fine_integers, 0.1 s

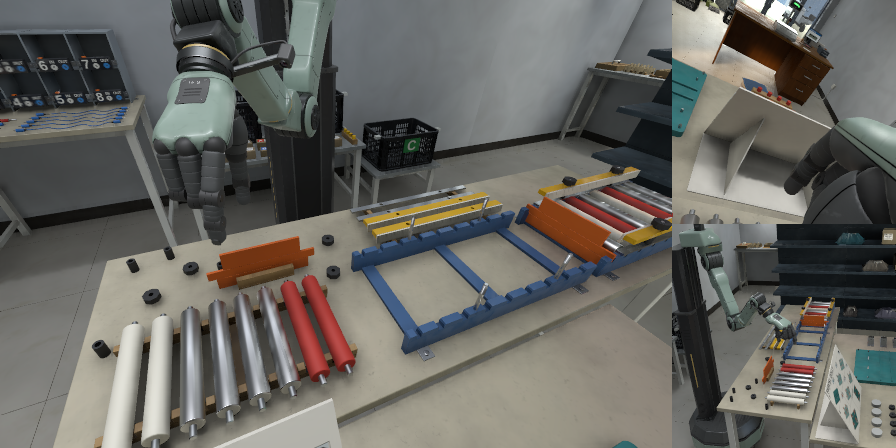R 588 -372 269, 15 -1 -99, 87 -47 14, 60, tips 20 1 149, 20 107 150, 8 53 90, -13 48 80. Base. Camera 937 -403 487, -71 38 -59, 46 89 2
58795,-37170,26915,26128,15777,1918,5953,1972,139,14879,2003,10744,15029,775,5258,8976,-1312,4819,8018,0,0,0

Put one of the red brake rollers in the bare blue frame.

59678,-34494,22948,27325,12228,2630,4831,1974,961,14884,2004,9733,15026,777,5256,8966,-1307,4794,8015,-2,0,1
